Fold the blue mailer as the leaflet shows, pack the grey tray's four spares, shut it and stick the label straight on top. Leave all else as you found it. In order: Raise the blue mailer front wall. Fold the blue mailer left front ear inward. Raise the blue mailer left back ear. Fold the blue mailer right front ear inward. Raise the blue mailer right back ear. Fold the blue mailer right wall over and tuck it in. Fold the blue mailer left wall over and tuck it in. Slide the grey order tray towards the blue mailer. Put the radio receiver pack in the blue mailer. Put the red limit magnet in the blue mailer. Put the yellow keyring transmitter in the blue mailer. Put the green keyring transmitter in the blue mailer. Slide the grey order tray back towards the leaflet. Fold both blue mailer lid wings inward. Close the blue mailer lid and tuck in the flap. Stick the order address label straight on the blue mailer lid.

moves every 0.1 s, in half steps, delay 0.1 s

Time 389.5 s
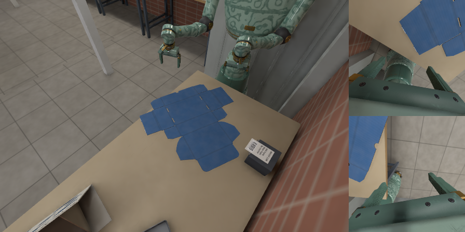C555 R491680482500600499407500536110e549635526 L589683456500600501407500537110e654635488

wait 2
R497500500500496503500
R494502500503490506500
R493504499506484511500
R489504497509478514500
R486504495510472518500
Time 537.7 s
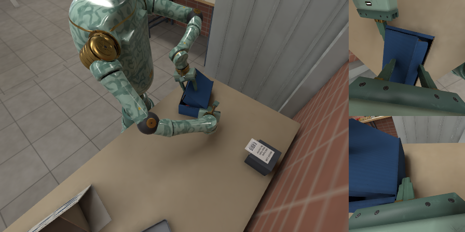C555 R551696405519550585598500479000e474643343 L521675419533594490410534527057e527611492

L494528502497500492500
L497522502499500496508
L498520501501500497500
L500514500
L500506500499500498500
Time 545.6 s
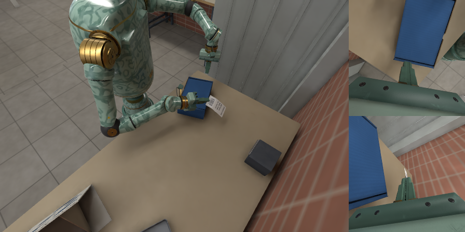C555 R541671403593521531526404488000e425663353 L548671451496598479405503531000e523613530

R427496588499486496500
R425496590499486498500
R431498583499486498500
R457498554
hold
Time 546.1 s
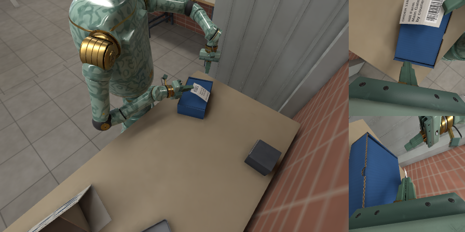C555 R524670424589520541525404492000e415665361 L548671451496598479405503531000e523613530

R498500501
hold
hold
hold
L498498501
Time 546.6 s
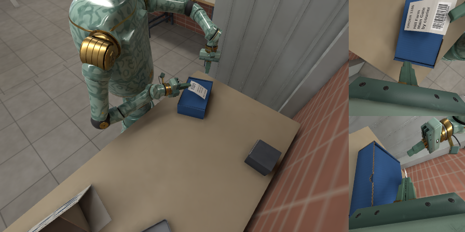C555 R522670426589519542525403492000e413665362 L548671451496598479405503531000e523613530

R497500499
hold
hold
hold
R497508502 L489504466
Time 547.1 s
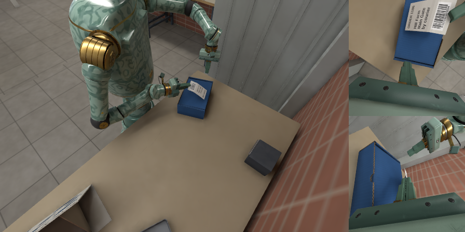C555 R521670426589519542525403492000e413665362 L548671451496598479405503531000e523613530

R492516503 L478508433501500502500
R491522501 L471510415502500503500
R493522500 L471508415501500504500
R492524503 L474510419501500504500
R492526506 L476512422
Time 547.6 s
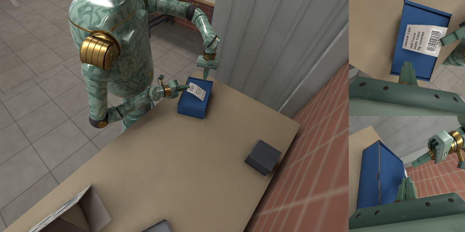C555 R520675426589519542525403492000e410664364 L542673433493598480405500531000e526615512

R491526504 L479520434501500502500
R489526502 L483532454
R492526503 L490544475
R495524503 L496550491
R496516501 L500546500
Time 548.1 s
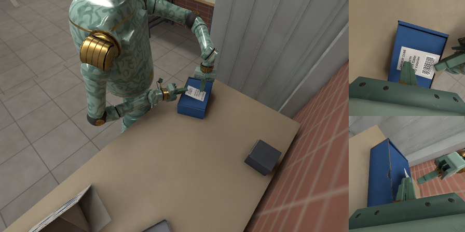C555 R518682427589519542525403492000e407664368 L538681420492598481405498531000e525620501

L500536500
L500520500
L500506500
R498500501
hold
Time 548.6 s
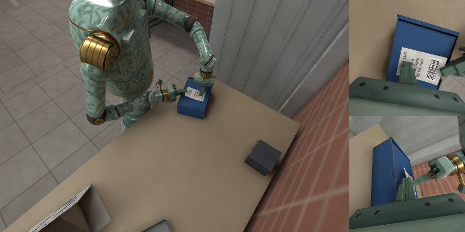C555 R518683427589519542525403492000e407664368 L538687420492598481405498531000e524623501

R498500501500500500513
L500506500
R496498498 L500506500498500497500
R483490490 L498506501495500489500
R469482475 L498504501493500483500
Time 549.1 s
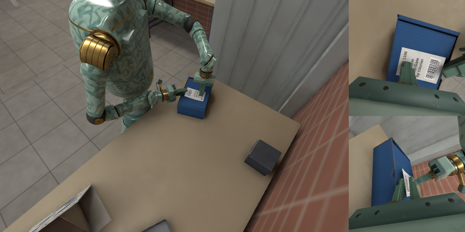C555 R517683427589519542525403492013e405663367 L538687420494598480405500531000e524623502

R462476458 L496494501497500488500
R463470443500500500509 L489484502
R468468432 L466486511
R475470425502500499517 L443498519500500500500
R481472423 L454512517
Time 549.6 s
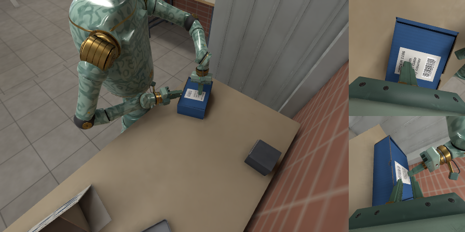C555 R508676413588520542525404492032e396654352 L534685422501597478405508530000e524623507

R486474420499502498509 L478520507
R489474416 L494518502502500506500
R489476423500500500509 L500508500505500511500
R493486451502500499500 L500508500505500514500
L500504500505500514500
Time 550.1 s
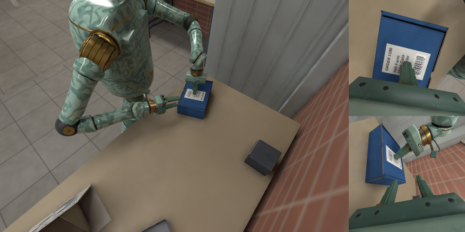C555 R504670395588520542525404492050e392643340 L529687423498598479405505530000e523624507

L498494501
L491484501
R500498500 L465484509
L442496518
L454512517
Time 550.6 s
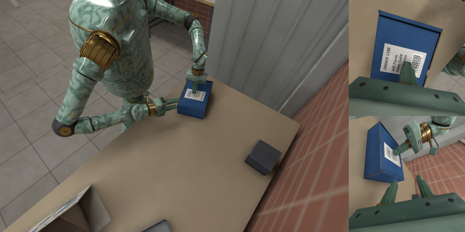C555 R504670392589519542525403492050e392642339 L526685424492598481405498530000e524623507

L481522508
L496518501498500497500
L497508499496500491500
L497508499497500488500
L497506499497500488500
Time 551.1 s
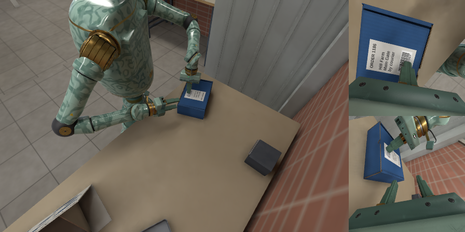C555 R504670393589519542524403492050e392642339 L520688426497598479405504530000e523625510

hold
hold
hold
L502470513
L506436530500500500510
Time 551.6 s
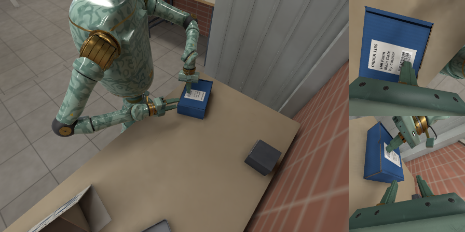C555 R504670392589519542524403492050e392642339 L520687426501598478405508530000e523624512

L515430558500500500507
L521448585500500500520
L527462603
L528468609500502500516
L528470609
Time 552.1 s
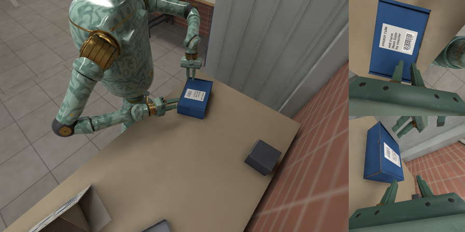C555 R504670392589519542524403492050e392642339 L525674446502597477405509530034e521614534

L527470610501500502534
L527470610
L527470603
L518480565
L507492524
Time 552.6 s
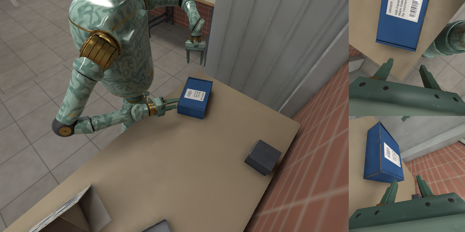C555 R504670392589519542524403492050e392642339 L531667471501597477405508530070e510607554

hold
hold
hold
L499500503
hold
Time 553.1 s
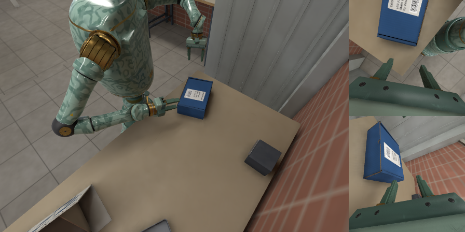C555 R504670393589519542524403492050e392642339 L532666474501598478405508530070e509606556

hold
hold
hold
hold
hold
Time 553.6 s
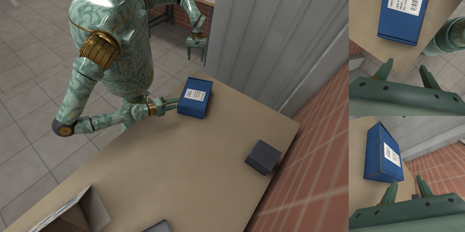C555 R504670392589519542524403492050e392642339 L532666475501598478405508530070e509606556

hold
hold
hold
hold
hold
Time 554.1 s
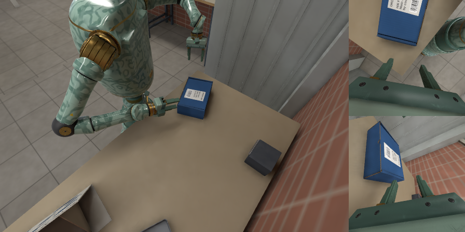C555 R504670392589519542524403492050e392642339 L532666475501598478405508530070e509606556

done
